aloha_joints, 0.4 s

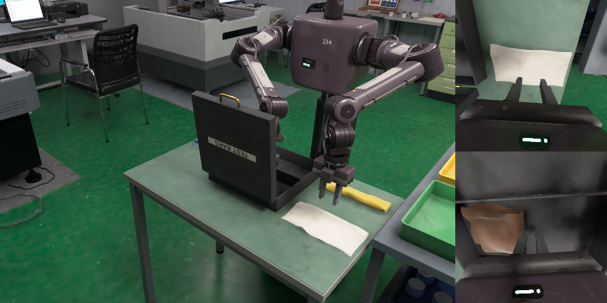R joints 89 -7 -118 62 -69 8 158, 513 30 35, 4 -10 -99, -5 99 -10, 17. L joints 106 44 -126 81 -67 15 125, 549 325 115, 0 0 -100, 1 100 0, 37. Torso joints 709. Base. Camera 1467 732 797, -65 -58 -48, -67 74 1
[1.851, 0.772, -2.202, 1.407, -1.169, 0.263, 2.184, 0.34, 1.553, -0.124, -2.062, 1.079, -1.206, 0.137, 2.764, 0.15, 0.709, 0.000, 0.000, 0.000]

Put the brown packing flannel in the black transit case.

[1.851, 0.772, -2.202, 1.407, -1.170, 0.263, 2.184, 0.34, 1.554, -0.093, -2.031, 1.120, -1.177, 0.123, 2.775, 0.15, 0.709, 0.000, 0.000, 0.000]
